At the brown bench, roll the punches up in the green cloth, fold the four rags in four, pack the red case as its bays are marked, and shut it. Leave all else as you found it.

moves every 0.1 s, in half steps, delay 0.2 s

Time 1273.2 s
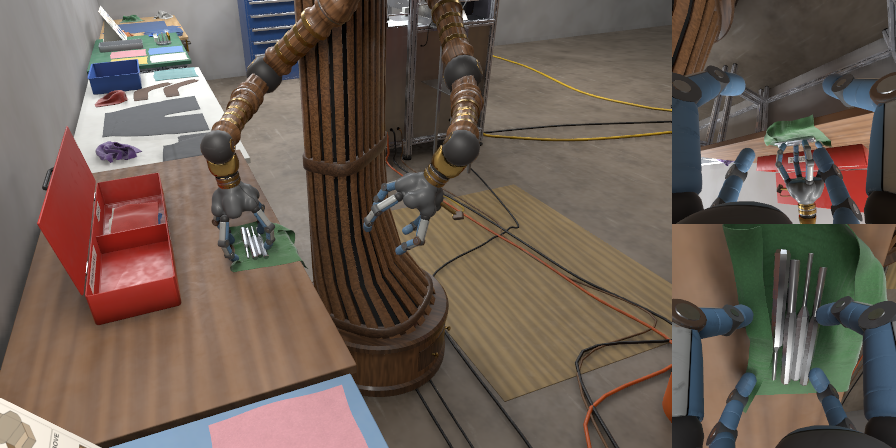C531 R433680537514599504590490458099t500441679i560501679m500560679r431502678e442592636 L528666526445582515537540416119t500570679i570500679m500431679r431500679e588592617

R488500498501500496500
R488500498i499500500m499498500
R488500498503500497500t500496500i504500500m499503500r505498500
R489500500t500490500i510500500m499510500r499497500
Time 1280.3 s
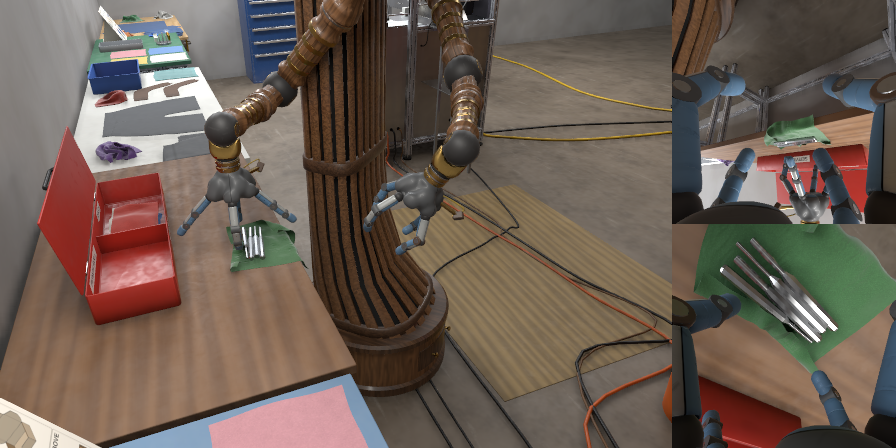C531 R429669534500600500518500402120t500426679i646500658m500566679r355500658e453603635 L528666526445582515537540416119t500570679i570500679m500431679r431500679e588592617

R499500502t500502500i500501500m500501500r499500499
Rt500505500i501500499m500503500
R499502502r499500499
Rt500501500m500503500
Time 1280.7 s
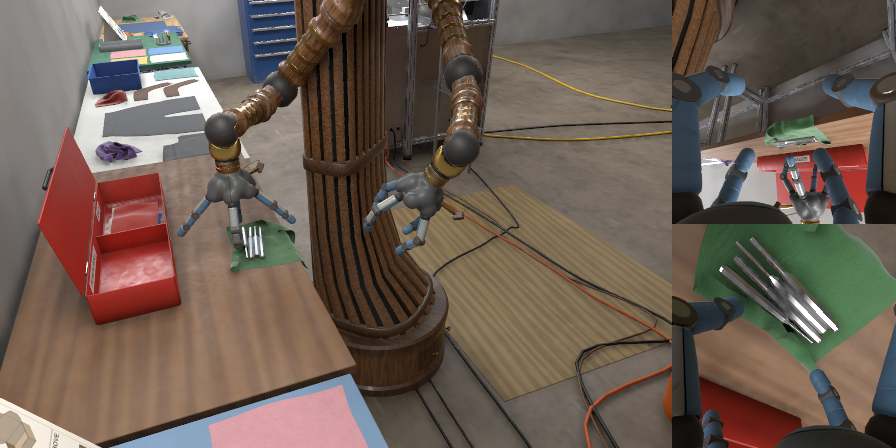C531 R429670534500600500518500402113t500430679i645500659m500563679r355500659e453603635 L528666526445582515537540416119t500570679i570500679m500431679r431500679e588592617

hold
R501500503t500499500m500502500
R499502502
R499502502t500499500m500502500
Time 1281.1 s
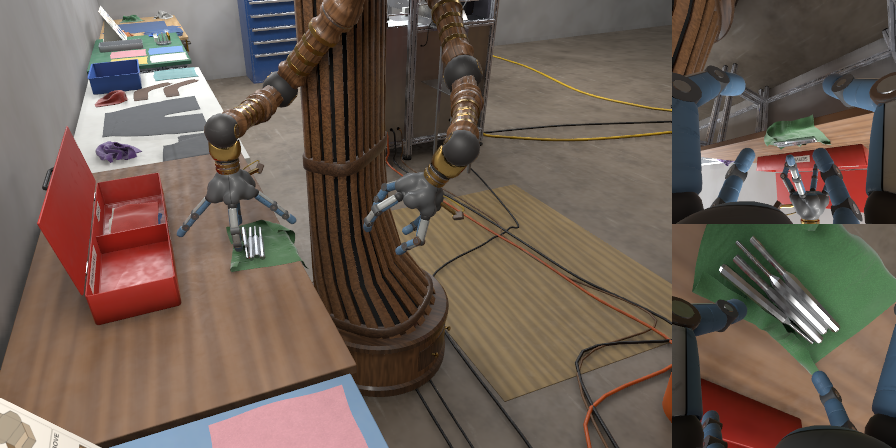C531 R429670533500600500518500402115t500432679i646500657m500567679r354500658e453603635 L528666526445582515537540416119t500570679i570500679m500431679r431500679e588592617

Rm500501500
R499500502t500498500m500502500
R499502502m500501500
hold
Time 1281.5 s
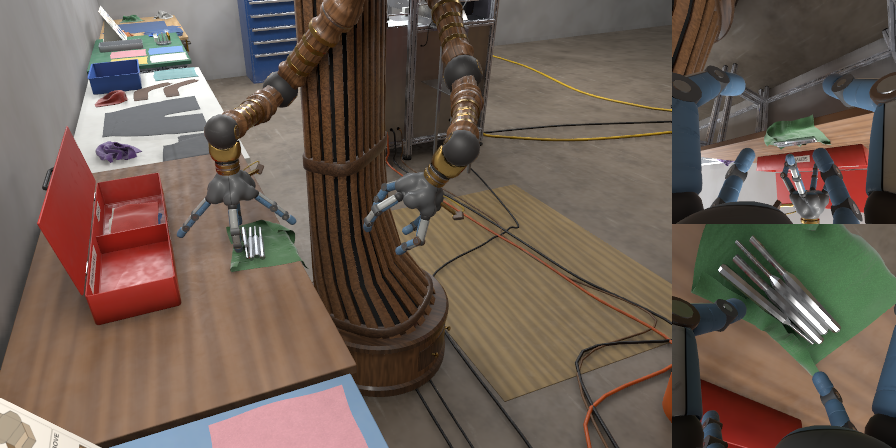C531 R428671533500600500518500402117t500432679i646500657m500569679r354500658e453603635 L528666526445582515537540416119t500570679i570500679m500431679r431500679e588592617

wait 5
R500498504
hold
hold
hold
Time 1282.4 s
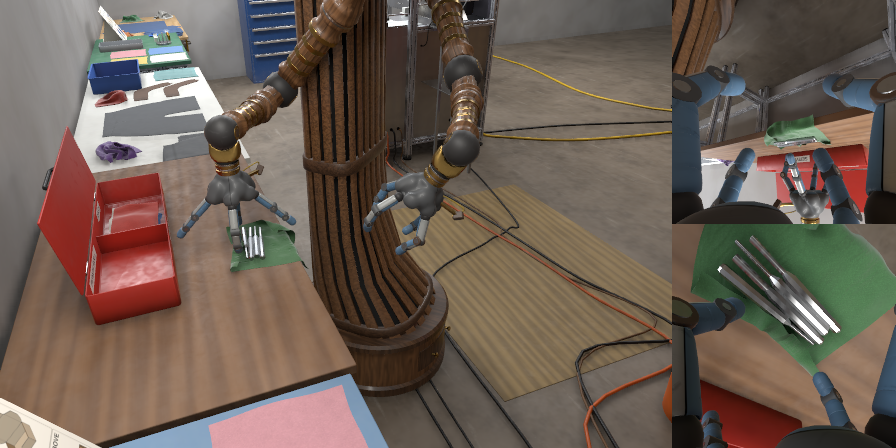C531 R428671534500600500518500402120t500430679i646500657m500569679r354500658e453603635 L528666526445582515537540416119t500570679i570500679m500431679r431500679e588592617

Rt500501500m500498500
R500500500t500505499i497500503m500492499r503500503
Rt500505500i500501500m500495500r500500499
R499502502t500505500i500500499m500495500
Rt500505500i501500499r499500499
R499502502t500503500i501500499m500495500r498500498
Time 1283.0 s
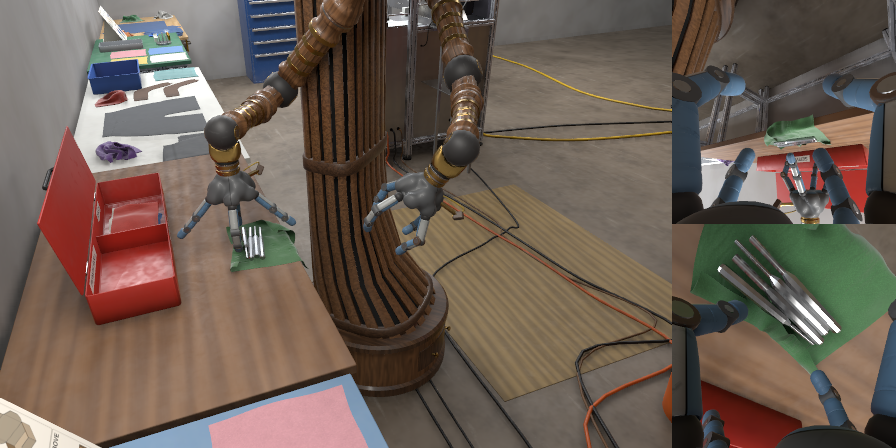C531 R428671533500600500518500402110t500435679i645500659m500564678r356500659e453603635 L528666526445582515537540416119t500570679i570500679m500431679r431500679e588592617

Ri503500497m500498500r496500496
R499502502t500505500m500495500
Rm500496500
R499500502t500505500m500495500
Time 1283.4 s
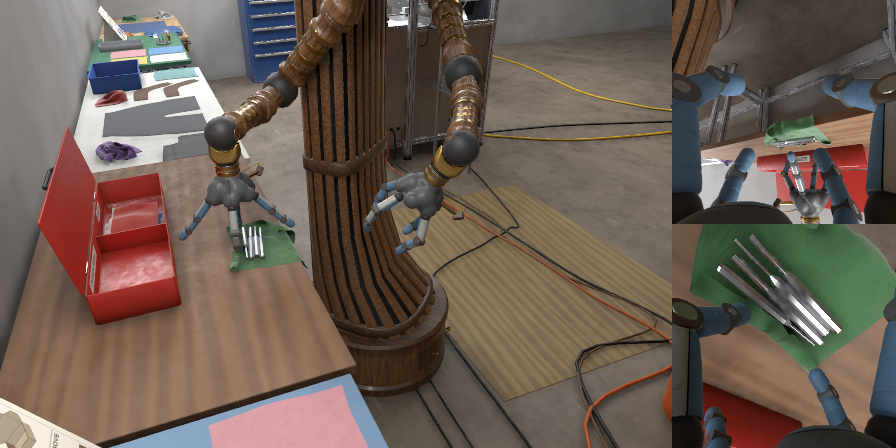C531 R428672533500600500518500402102t500438679i643500661m500560679r358500661e453604635 L528666526445582515537540416119t500570679i570500679m500431679r431500679e588592617

R497500501t500505500m500496500
R497502501t500502500m500498500
Rt500506499i502500498m500492499r497500498
Rt500504500i504500496m500496500r495500496
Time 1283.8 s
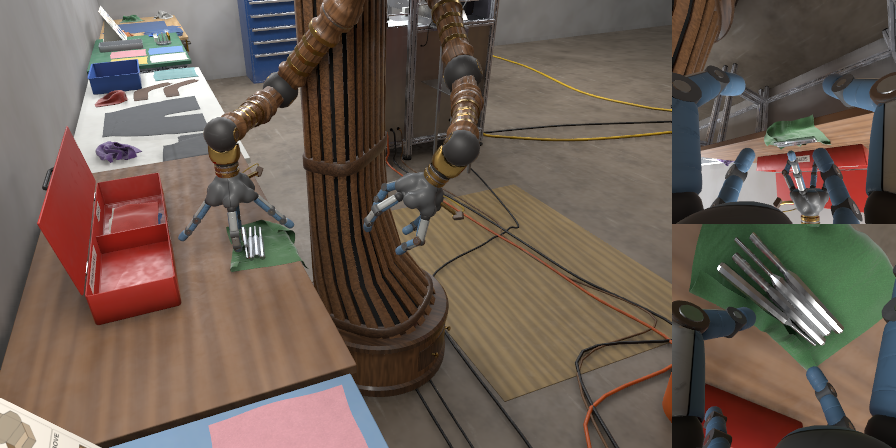C531 R428672533500600500518500402090t500445679i642500661m500555679r359500662e453604635 L528666526445582515537540416119t500570679i570500679m500431679r431500679e588592617

R499500502t500504500m500496500
R499502502t500504501m500497501
R499502502t500504500m500496500
R499502502t500505500m500496500
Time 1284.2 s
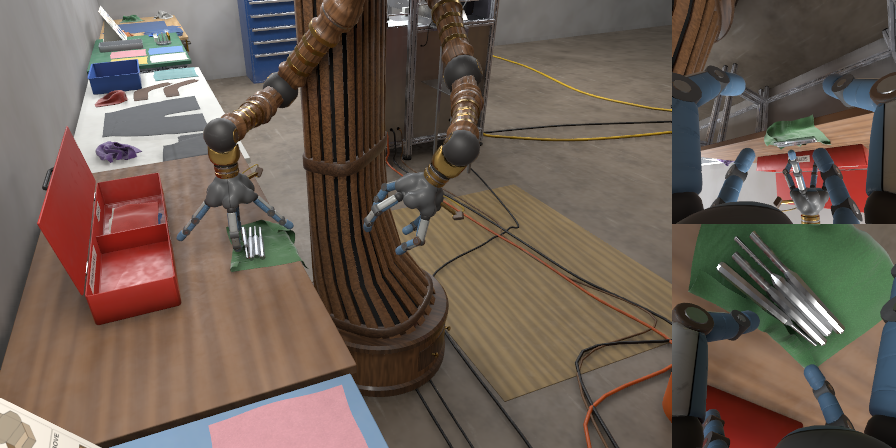C531 R428673533500600500518500402081t500450679i641500662m500550678r355500659e453604635 L528666526445582515537540416119t500570679i570500679m500431679r431500679e588592617

Rt500505500m500495500
R499500502t500505500
R499500502t500505500m500496500
R499502502t500505500m500495500
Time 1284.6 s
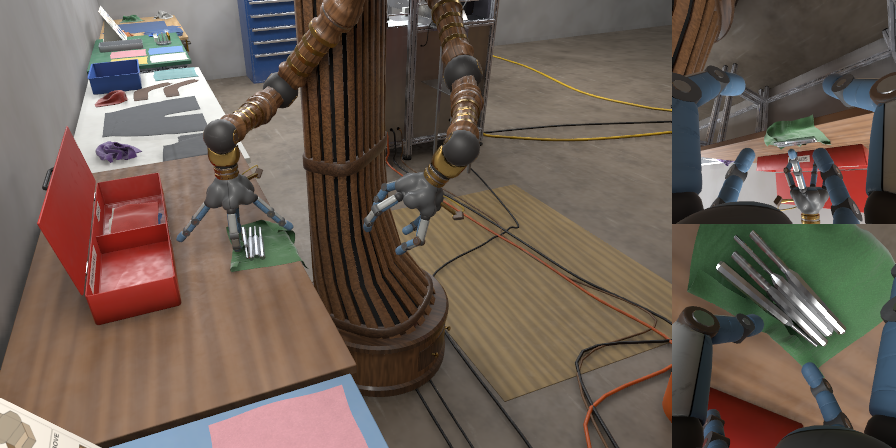C531 R427673533500600500518500402069t500456679i641500662m500545679r355500659e453604634 L528666526445582515537540416119t500570679i570500679m500431679r431500679e588592617

Rt500505500m500495500
R499500502t500505500m500495500
R499500502t500505500m500495500
R499502502t500505500m500495500
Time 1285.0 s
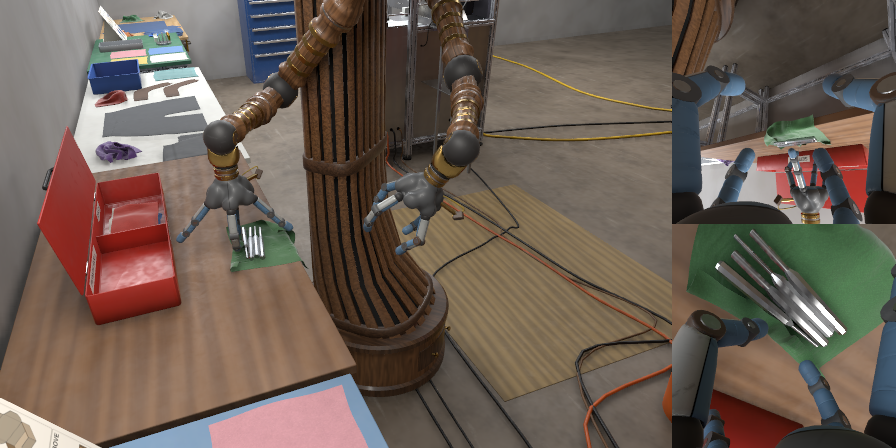C531 R427674533500600500518500402058t500463679i641500662m500540679r355500659e453604634 L528666526445582515537540416119t500570679i570500679m500431679r431500679e588592617

Rt500504500m500495500
R499500502m500495500
R499500502t500502499m500498499
Rt500506498i503500497m500492497r501500500
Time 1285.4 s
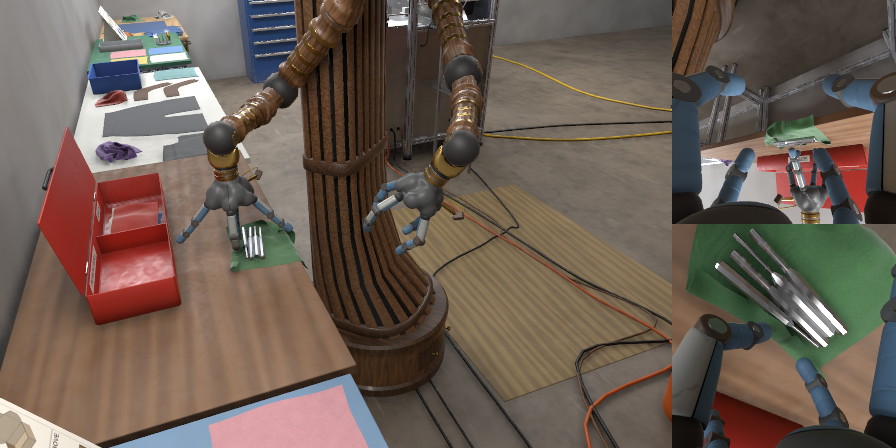C531 R427674533500600500518500402046t500468679i641500662m500534679r355500659e453604634 L528666526445582515537540416119t500570679i570500679m500431679r431500679e588592617

Rt500501500i505500496m500499500r499500499
Rt500503499i504500497m500494498r499500499
R501500503t500497501i505500495m500502501r496500496
R499506502m500502501r495500496
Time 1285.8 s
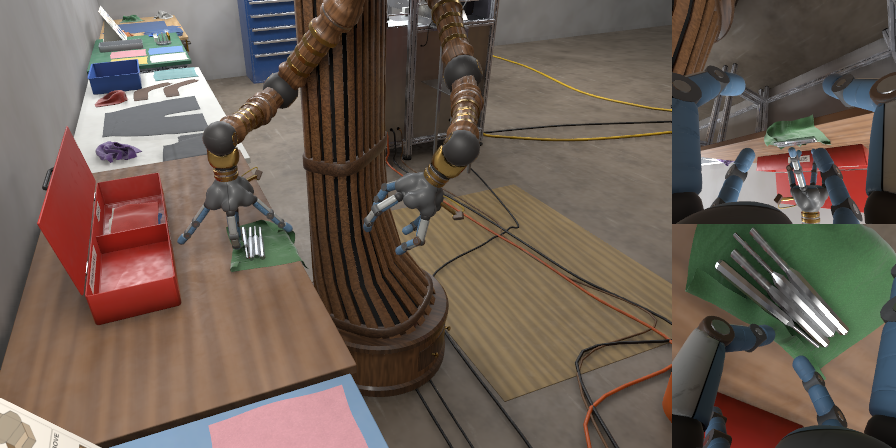C531 R427675533500600500518500402038t500472678i641500662m500529678r358500661e453604634 L528666526445582515537540416119t500570679i570500679m500431679r431500679e588592617

R499512502m500503502
R499514502
R499514502r499500499
R497514501
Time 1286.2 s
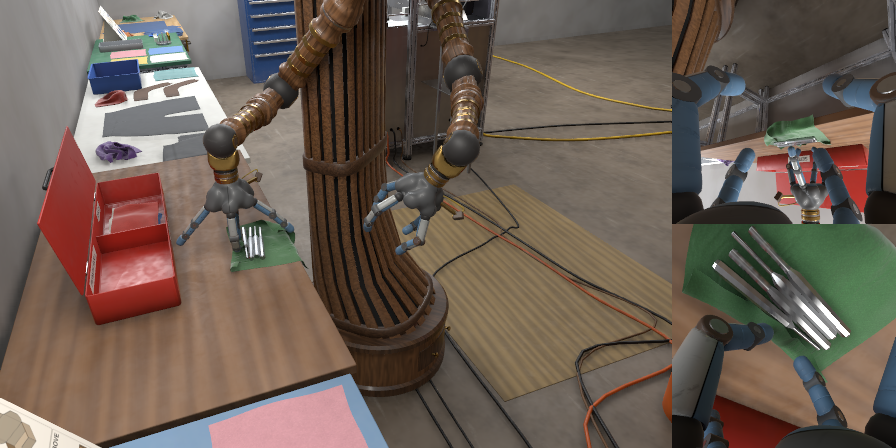C531 R427676533500600500518500402041t500470678i645500658m500531678r355500659e453604634 L528666526445582515537540416119t500570679i570500679m500431679r431500679e588592617

R497514501
R499510502
hold
R499502502
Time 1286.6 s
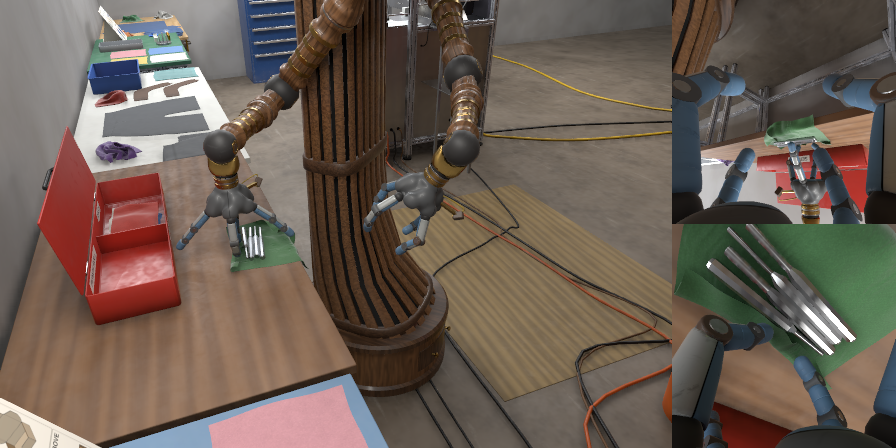C531 R426680533500600500518500402042t500469679i646500657m500531679r354500658e454605634 L528666526445582515537540416119t500570679i570500679m500431679r431500679e588592617

R499504502
R501504503
R501502503
hold
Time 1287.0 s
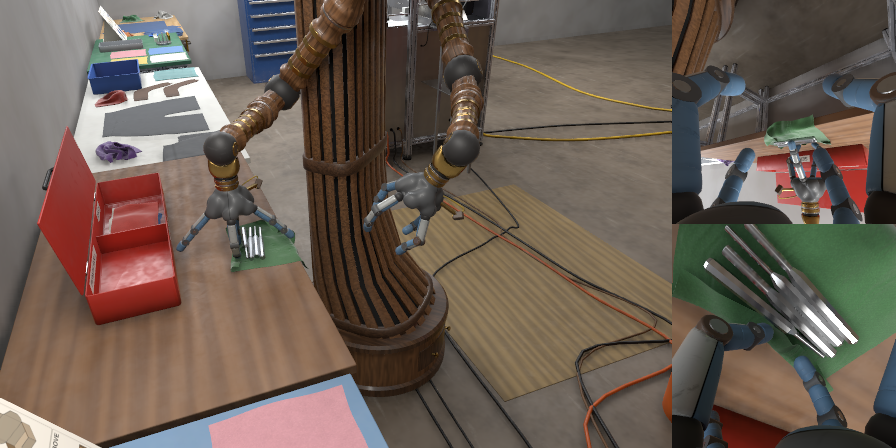C531 R426681533500600500518500402042t500469679i646500657m500531679r354500658e454605633 L528666526445582515537540416119t500570679i570500679m500431679r431500679e588592617

hold
Rt500502500m500498500
Rt500504499i499500501m500494498r501500501
Rt500508496i496500504m500487494r506500505
Rt500510495i492500506m500484492r507500506
Ri492500506r508500506
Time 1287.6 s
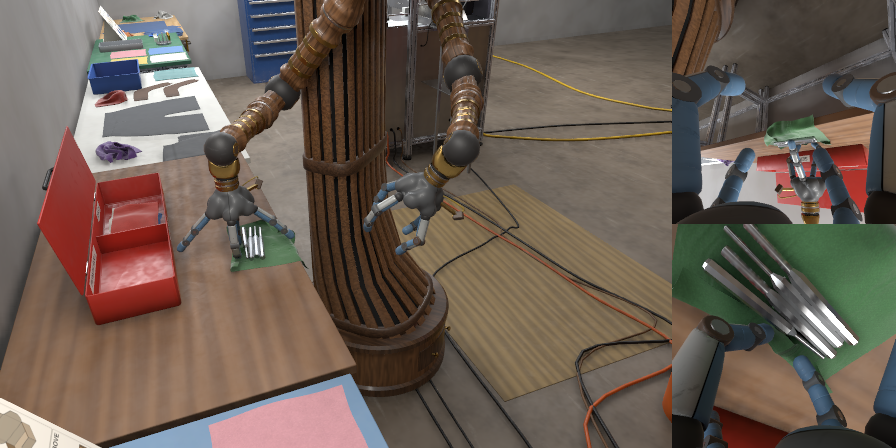C531 R427681533500600500518500402038t500471678i645500658m500529679r354500658e454605633 L528666526445582515537540416119t500570679i570500679m500431679r431500679e588592617

Rt500505498i492500506m500493497r508500506
Rt500491505i508500494m500512507r493500494
Rt500495503i506500496m500507504r494500495
Rt500494504i508500494m500509506r491500493
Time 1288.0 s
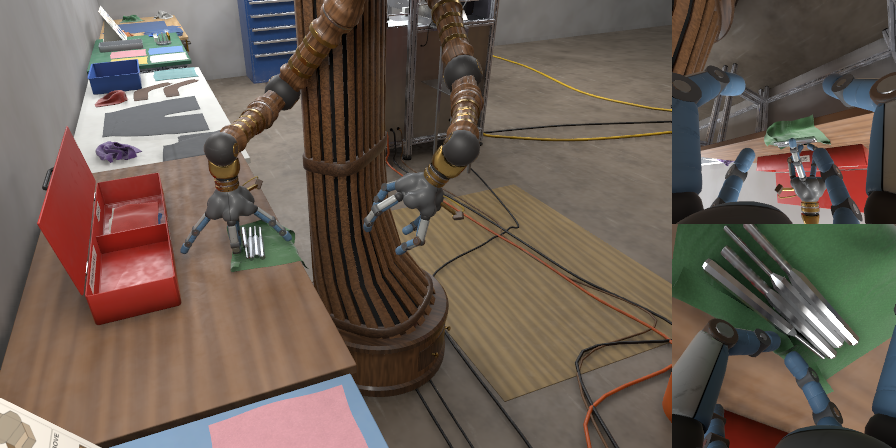C531 R427681533500600500518500402013t500481673i637500664m500514671r363500665e454605633 L528666526445582515537540416119t500570679i570500679m500431679r431500679e588592617

Rt500498501m500503502r496500497
Rt500503499i498500501m500496499r501500501
Rt500500501i501500499m500501500r500500499
Rt500504499i499500501m500495498r501500501
